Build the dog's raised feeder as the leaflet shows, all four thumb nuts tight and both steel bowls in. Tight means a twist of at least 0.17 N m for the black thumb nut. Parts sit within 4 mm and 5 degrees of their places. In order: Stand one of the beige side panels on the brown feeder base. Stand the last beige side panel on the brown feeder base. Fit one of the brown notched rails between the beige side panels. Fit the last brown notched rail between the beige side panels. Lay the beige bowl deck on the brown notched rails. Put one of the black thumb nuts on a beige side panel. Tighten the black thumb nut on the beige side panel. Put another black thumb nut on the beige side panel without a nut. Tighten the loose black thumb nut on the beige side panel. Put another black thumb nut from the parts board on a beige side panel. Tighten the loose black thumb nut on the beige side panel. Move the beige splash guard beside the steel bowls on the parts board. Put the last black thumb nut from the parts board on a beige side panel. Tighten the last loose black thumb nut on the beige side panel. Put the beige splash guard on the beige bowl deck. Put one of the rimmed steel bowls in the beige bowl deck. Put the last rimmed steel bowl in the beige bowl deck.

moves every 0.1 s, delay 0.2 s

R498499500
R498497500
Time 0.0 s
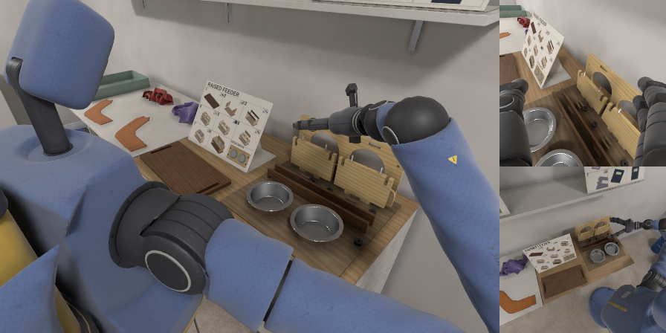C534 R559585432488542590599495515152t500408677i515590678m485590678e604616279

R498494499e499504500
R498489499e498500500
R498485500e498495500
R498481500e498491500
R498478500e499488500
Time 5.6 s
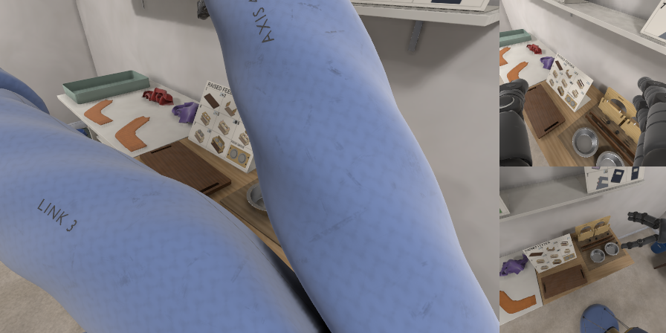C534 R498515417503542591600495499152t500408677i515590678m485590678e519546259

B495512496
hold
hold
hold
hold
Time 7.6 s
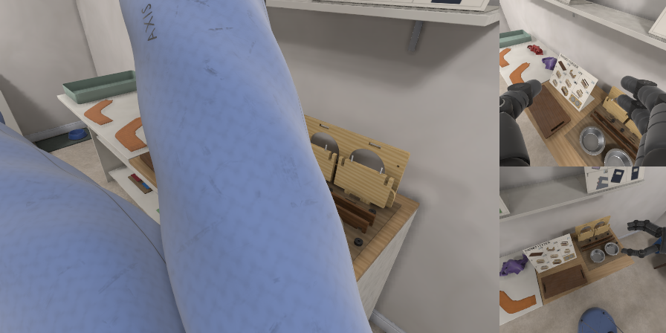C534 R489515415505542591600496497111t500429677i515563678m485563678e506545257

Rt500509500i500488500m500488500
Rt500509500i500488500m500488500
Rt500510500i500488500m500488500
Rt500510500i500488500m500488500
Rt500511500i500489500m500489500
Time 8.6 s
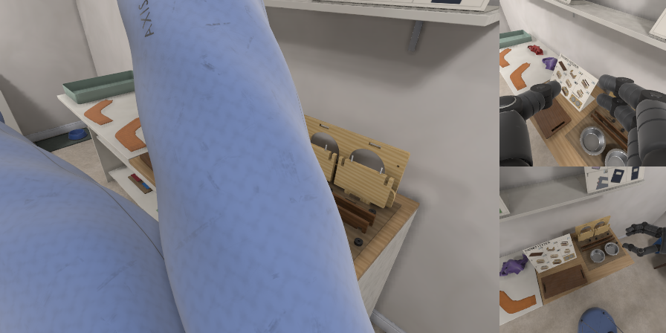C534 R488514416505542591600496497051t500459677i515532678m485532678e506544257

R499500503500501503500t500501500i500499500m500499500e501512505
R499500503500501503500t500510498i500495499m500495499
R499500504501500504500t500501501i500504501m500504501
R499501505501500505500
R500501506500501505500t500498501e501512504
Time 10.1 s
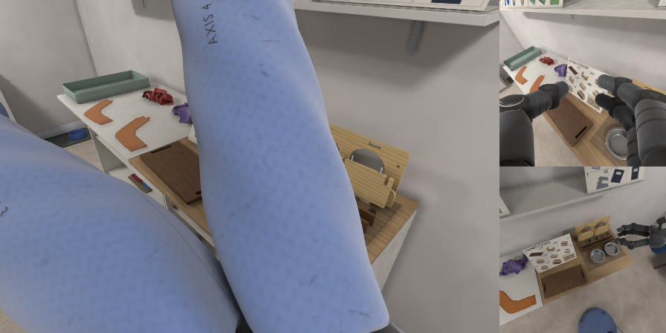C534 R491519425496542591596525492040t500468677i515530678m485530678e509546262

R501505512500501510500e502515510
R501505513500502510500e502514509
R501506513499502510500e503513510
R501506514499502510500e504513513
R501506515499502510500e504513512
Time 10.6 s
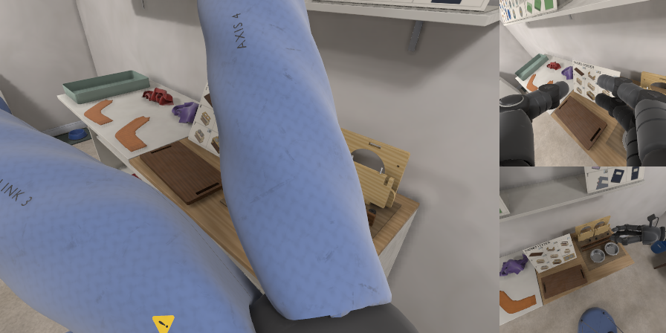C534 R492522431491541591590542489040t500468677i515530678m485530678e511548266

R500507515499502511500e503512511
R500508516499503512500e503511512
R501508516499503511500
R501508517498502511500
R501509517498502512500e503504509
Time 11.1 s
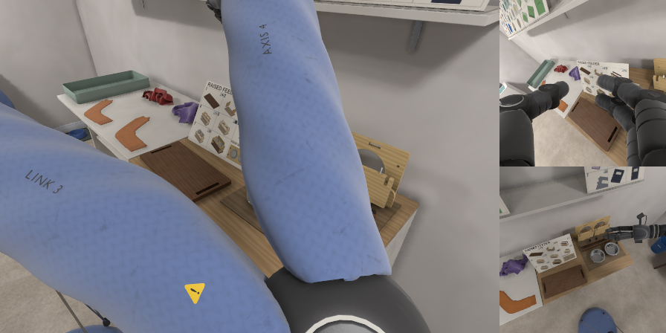C534 R494527439487541590579559485040t500468677i515530678m485530678e513550272

R500510517498503512500e502502506
R501511517497504512500e503500507
R501511517497503512500e503499507
R501512518497503512500e503498506
R501512518497504511500e503496505
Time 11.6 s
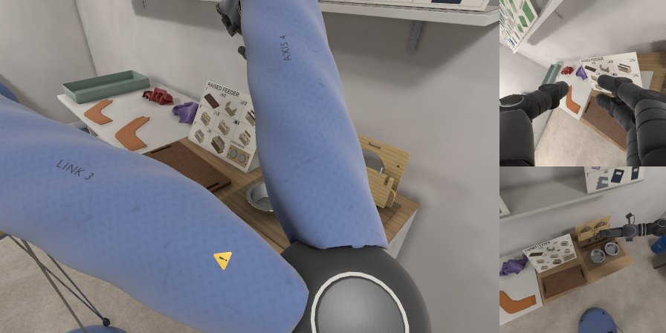C534 R495533448482542589564574478040t500468677i515530678m485530678e516551279

R500513517497504511500e503495505
R501514517496504512500e503495505
R502515516496504512500e503495506
R501515517496504511500e503495505
R502515516496504511500e503494505
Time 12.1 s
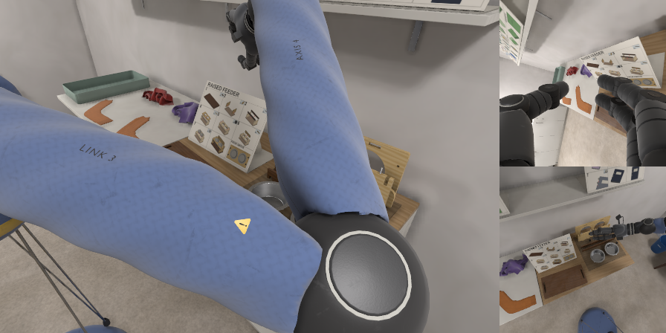C534 R496541458478543588545584470040t500468677i515530678m485530678e519551285

R502515516495504511500e504491507
R502517516495505510500e504492507
R502517515495505510500e503494506
R503517514495505510500e503493506
R503517514495505510500e503492506
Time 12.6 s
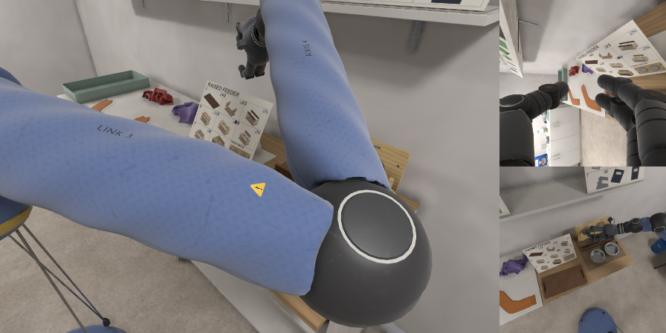C534 R498550467475545586524588460040t500468677i515530678m485530678e521548291

R503519514495506510500e504491509
R505518513495506510500e503492506
R505519511494506509500e503492506
R506518510494506508500e503490507
R506519510494506508500e503490506
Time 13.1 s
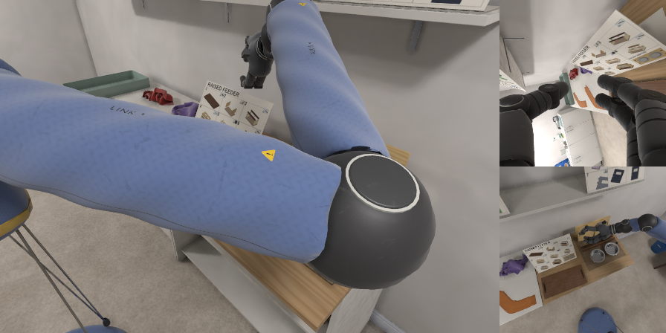C534 R501561474474549584503587450040t500468677i515530678m485530678e524544296

R508519509495507508500e503490508
R508519508495507508500e502491505
R509518506494507507500e502491505
R509518506494507507500e503488508
R510518505495507507500e502490505
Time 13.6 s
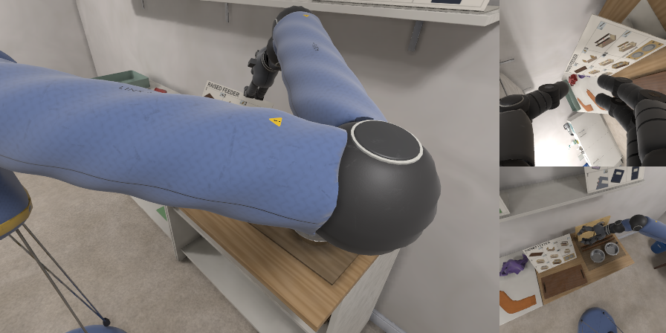C534 R505572479475553581484580443040t500468677i515530678m485530678e525538301

R511518504495507506500e502491506
R512517502495507506500e502490506
R512517502495507506500e502489506
R514516501495508505500e502489506
R514516500495508505500e501490504
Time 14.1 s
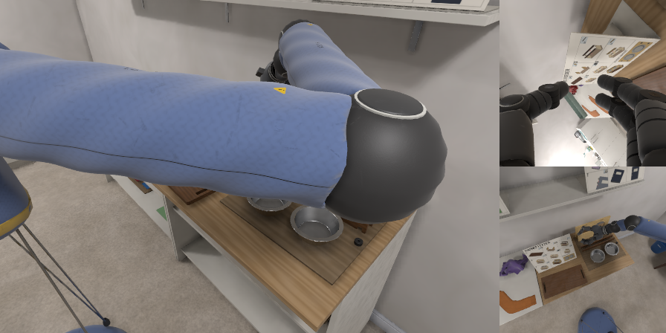C534 R512582482478558579466571438040t500468677i515530678m485530678e527533305

R515515498495508504500e502489505
R515515497495507504500e501488504
R515513497496507504500
R516513496496507504500e501489503
R516513495496508503500
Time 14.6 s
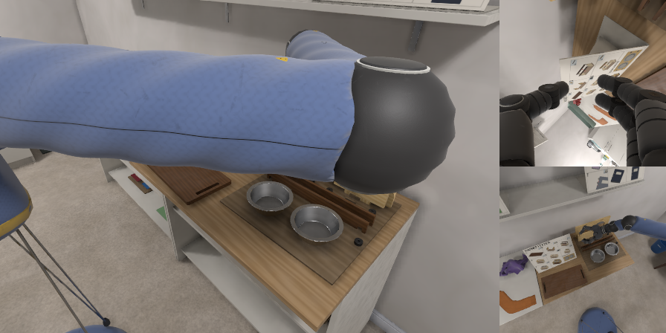C534 R520592482483563576452562438040t500468677i515530678m485530678e527526307

R516511495496508503500e501488502
R516512494496507503500e501489502
R516508494497507503500e500489502
R516509493497507503500e500489502
R516508493497506502500e500491503
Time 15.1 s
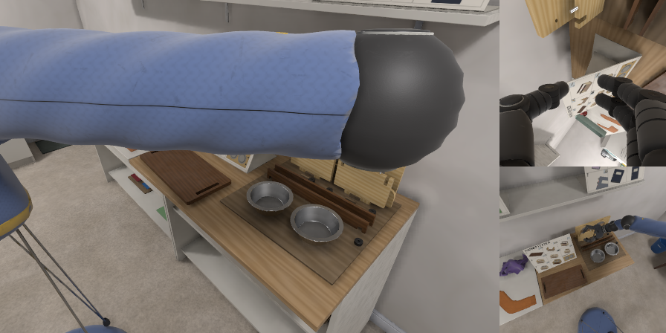C534 R530599479488567573440554441040t500468677i515530678m485530678e528521308

R516507493497506502500e500492503
R514507492497506502500e500493501
R515506492498506501500e500492500
R514505492498506501500e500494500
R513504492498506501500e499492502
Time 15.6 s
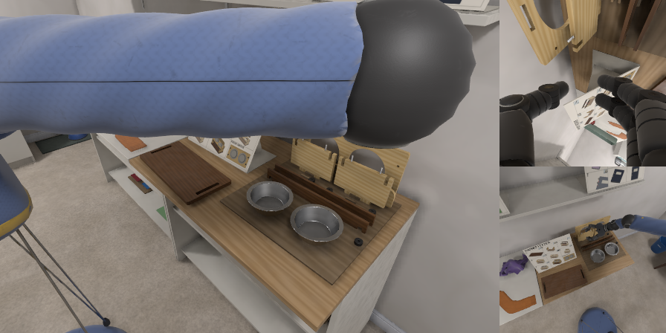C534 R539604476493570571431548446040t500468677i515530678m485530678e527516309

R512505492498505501500e499493502
R512503493498505501500e500496503
R511501493498504501500e500494501
R510503493498504501500e500495501
R509502494499504501500e500497501
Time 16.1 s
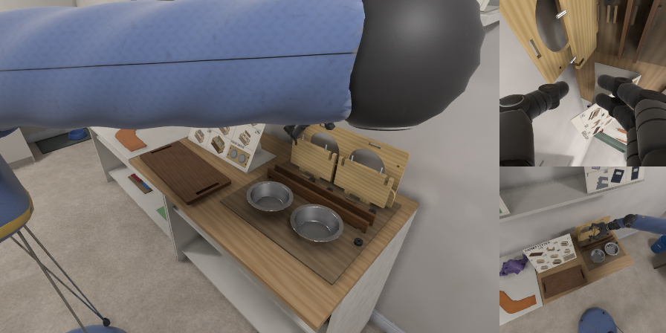C534 R547608472498572569424544452040t500468677i515530678m485530678e527512309

R508500495499503500500e500496501
R506501495499503500500e500498502
R505500496e500499501
R504500496499502500500e500498501
R503500497499502500500e500498501
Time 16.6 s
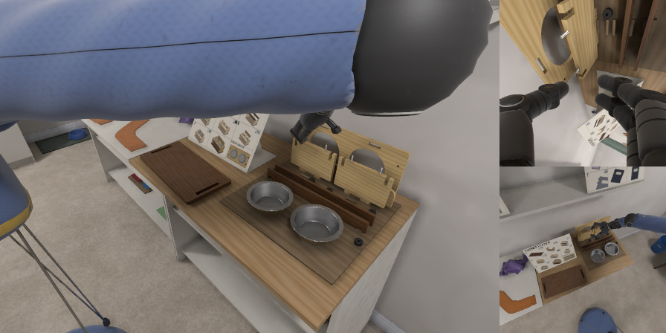C534 R553609468501574568421542456040t500468677i515530678m485530678e527509309

R502499498
hold
hold
R500499501
R507499508e503510511
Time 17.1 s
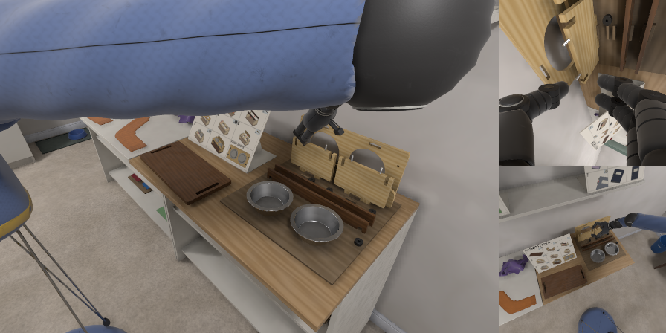C534 R555610467503574567420541457040t500468677i515530678m485530678e527508309

R517500517
R526504526
R529507531500501500500
R516519525
R500531514
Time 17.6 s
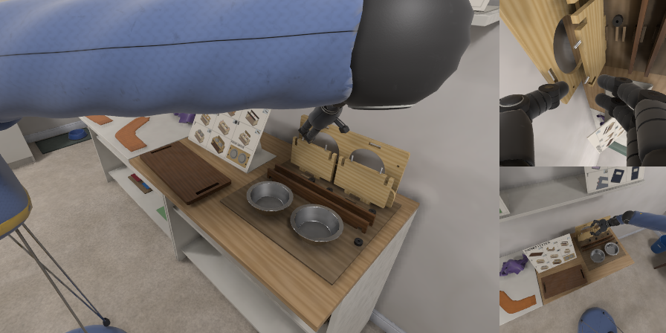C534 R562611474502574567420541457040t500468677i515530678m485530678e528510316

R493531505
R494521502e501510511
R495510501
hold
hold
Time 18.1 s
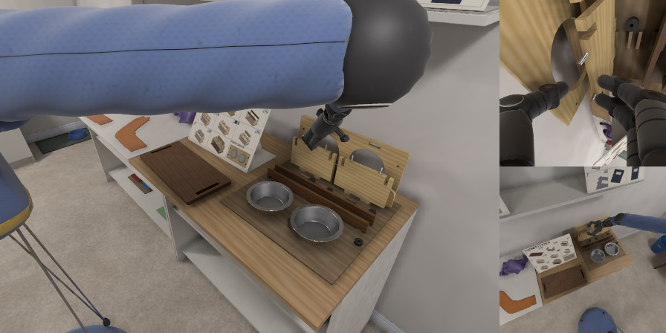C534 R565625481503574567419541458040t500468677i515530678m485530678e529515328

R499498500
hold
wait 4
R499497499
hold
hold
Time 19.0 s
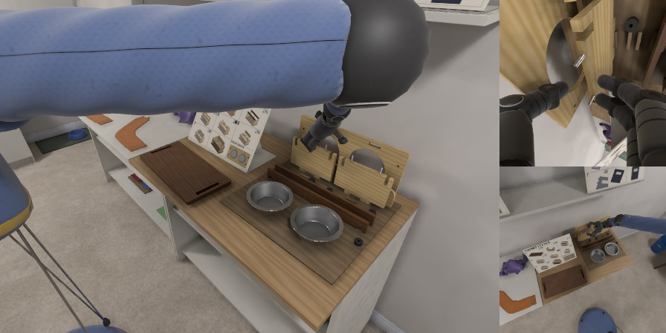C534 R565626482503574567419541458040t500468677i515530678m485530678e529515328

hold
R496508502
R494517505
R493525506500499500500
R493526506
R493523505
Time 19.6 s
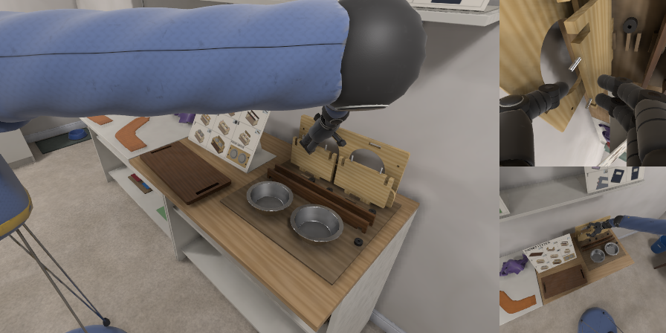C534 R564629483503574567419541458040t500468677i515530678m485530678e529517330

R494517503
R496508501
hold
hold
Rt500504500i500496500m500496500
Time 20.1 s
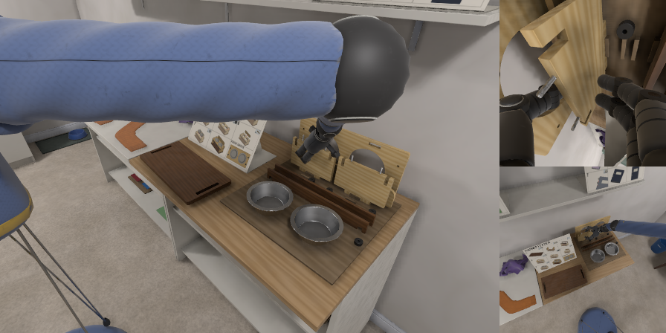C534 R562641485502574567419541457040t500468677i515530678m485530678e530523334

Rt500505500i500495500m500495500
Rt500505500
Rt500505500i500495500m500495500
Rt500505500i500495500m500495500
Rt500505500i500495500m500495500
Rt500505500i500495500m500495500
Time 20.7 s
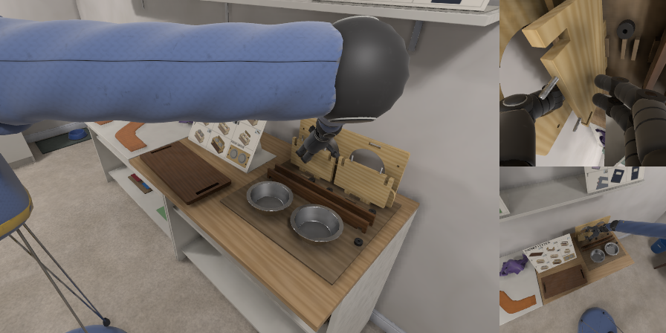C534 R562640485502574567419541457029t500474677i515525678m485525678e530523334

Rt500505500i500495500m500495500
Rt500505500i500495500m500495500
Rt500499500i500495500m500499500
Rt500503499i500498499m500498499
Rt500508497i500495498m500494498
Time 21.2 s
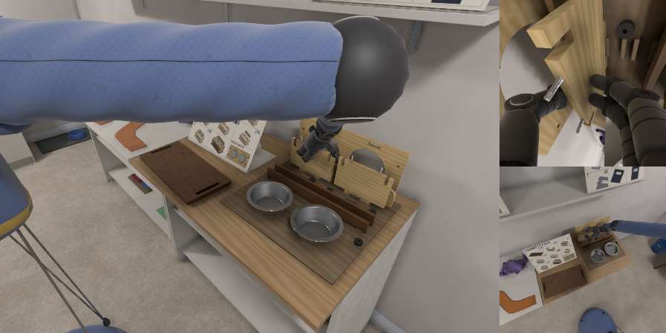C534 R562640485502574567420541457016t500480677i515519678m485519678e530523334

Rt500513495i500493497m500491497
Rt500513495i500491496m500490496
Ri500490496m500489496
hold
hold
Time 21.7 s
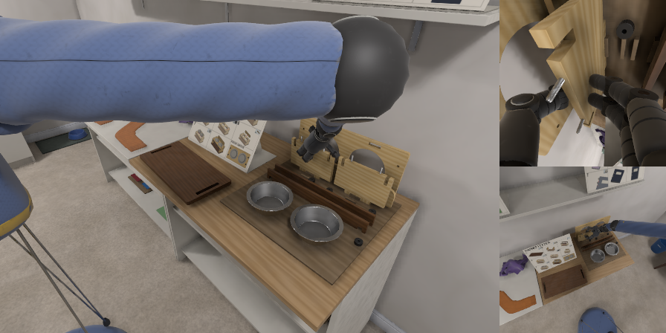C534 R562640485502575567420541457013t500482676i515517678m485518678e530523334

R498497499497497503500e500496511
R497495497493494507500
R497493497491493509500
R496491496491493509500e499497522
R495487496491493508500e498500523
R494484494492493508500
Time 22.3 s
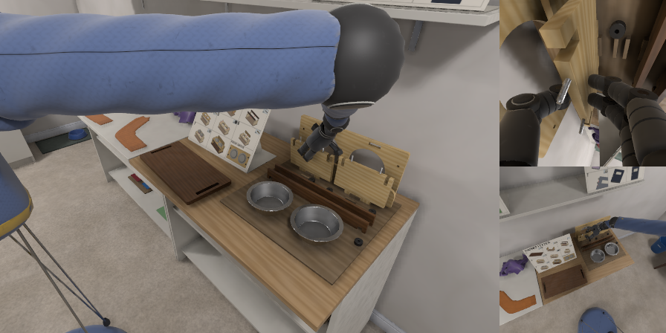C534 R561640484491579560420530448011t500483676i515516677m485518678e529520340

R492475494493494507500
R491470492494495505500
R489470491496497504500
R489476490497498503500
R492486493
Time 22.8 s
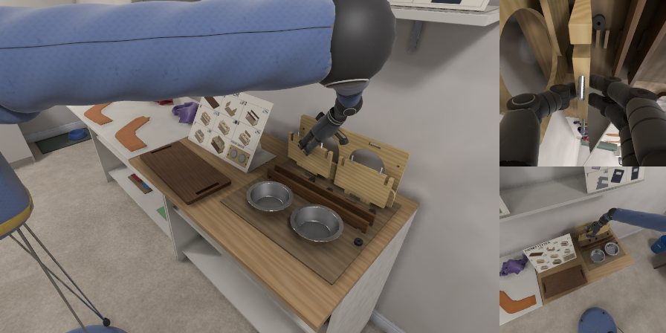C534 R558631481475584548423513437009t500484675i515515677m485517678e529514346

hold
R499498500
hold
hold
hold
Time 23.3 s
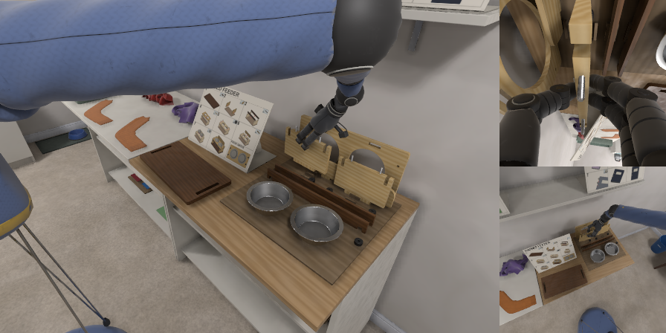C534 R555625478472584546424509435009t500484675i515515677m485517678e528511345

R486494494t500515493i500488495m500485494
R472491489t500520490i500484493m500481492
R457488485
R446488486t500520491i500483493e500495476
R438490493
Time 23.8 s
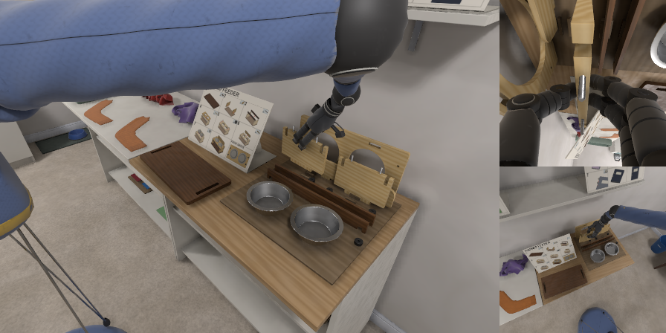C534 R550624476472584545424509436008t500485675i515515677m485516677e529510340

R436491501499501501500
R435494507497505502500
R436495511496509502500e500500510
R436496515494513503500e499496523
R436496518492516503500e499496531
